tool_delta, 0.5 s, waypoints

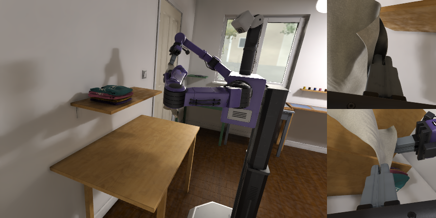R 62 51 1314, -27 85 -45, 36 -35 -86, 2. L 26 167 1226, -36 35 87, -92 1 -38, 3. Base. Camera 638, 2 29 96, 100 -7 0

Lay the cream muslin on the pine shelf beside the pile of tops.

R500500499500500500498 L504502499500500500510 B500500500
